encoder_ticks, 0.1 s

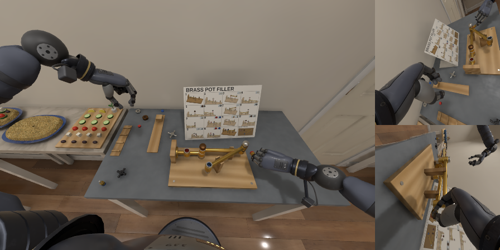R joints 8 80 -38 118 133 -20 -127, 452 -250 94, 70 20 -69, -11 98 17, 0, tips 16 39 123, 16 56 124, 6 45 63, -10 43 56, -22 42 51. L joints 100 79 -79 114 106 -71 -8, 460 300 322, 0 0 -100, -71 71 0, 22, tips 15 -28 125, 23 -65 126, 6 -65 125, -10 -40 66, -21 -39 59. Torso joints 760. Base. Camera 129 13 611, 67 11 -73, 16 -99 0
2142,2960,1621,3394,3560,1824,607,0,16,39,123,16,56,124,6,45,63,-10,43,56,-22,42,51,3183,2948,1150,3347,3250,1238,1954,22,15,-28,125,23,-65,126,6,-65,125,-10,-40,66,-21,-39,59,760,0,0,2048

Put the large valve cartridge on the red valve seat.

2268,2975,1565,3375,3452,1717,830,0,17,45,121,17,50,122,6,45,63,-10,43,56,-22,42,50,3183,2948,1150,3347,3250,1238,1955,22,16,-29,124,23,-65,125,6,-65,125,-10,-40,66,-21,-39,59,760,0,0,2048
